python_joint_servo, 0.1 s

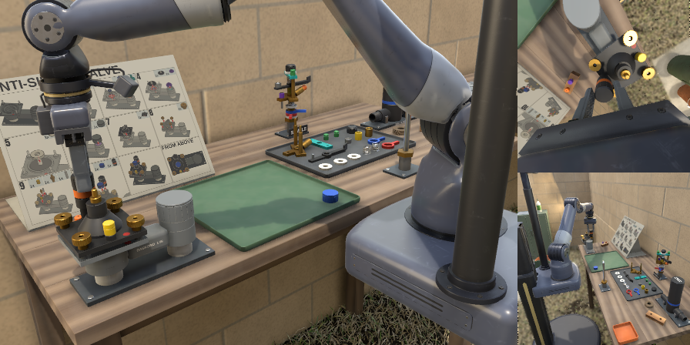R joints -58 52 45 0 83 168, 375 510 163, 1 0 -100, -94 34 -1, 37. Torso joints 502. Base. Camera -346 723 443, 74 -56 -37, -62 -79 -4
arm.servo_j([-1.018, 0.901, 0.785, -0.004, 1.451, 2.938])
arm.gripper.move(0.037)
torso.move(0.502)
base.move(0.000, 0.000, 0.000)

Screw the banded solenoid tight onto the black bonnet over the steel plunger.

arm.servo_j([-1.018, 0.902, 0.786, -0.007, 1.450, 2.887])
arm.gripper.move(0.045)
